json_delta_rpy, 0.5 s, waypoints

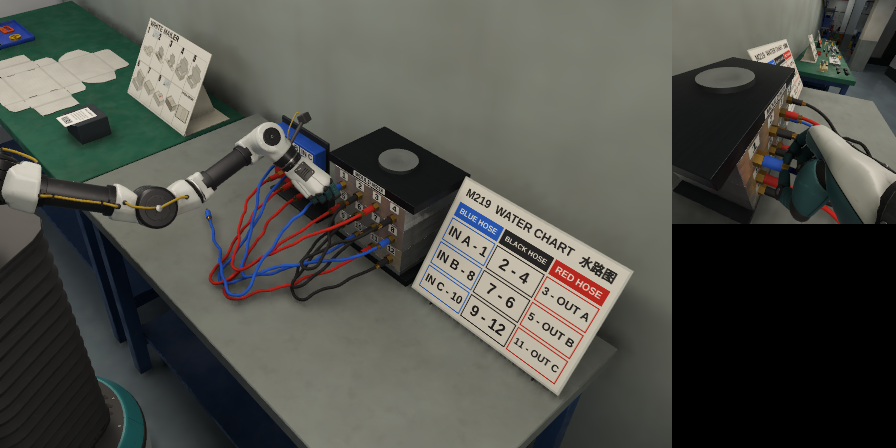R 493 -739 1028, 45 -24 -86, -48 -88 0, 0, tips 16 37 106, 18 57 109, 6 46 62, -10 43 56, -22 41 51. Base. Camera -731 -1209 2010, 72 27 -64, 36 -93 1

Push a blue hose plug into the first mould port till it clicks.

{"arm": {"position": {"x": -1.1, "y": 2.6, "z": 9.5}, "rotation": {"roll": -0.2, "pitch": -0.4, "yaw": 0.6}, "grip": 0.09, "thumb": {"thumb_x": 1.8, "thumb_y": -7.4, "thumb_z": 1.4}, "index": {"index_x": -0.9, "index_y": 7.6, "index_z": -1.5}, "middle": {"middle_x": 0.0, "middle_y": -1.3, "middle_z": 10.4}, "ring": {"ring_x": 0.1, "ring_y": -2.6, "ring_z": 8.7}, "little": {"little_x": 0.9, "little_y": -2.1, "little_z": 6.3}}, "base": {"forward": -0.3, "left": 0.1, "turn_left": 0.0}}
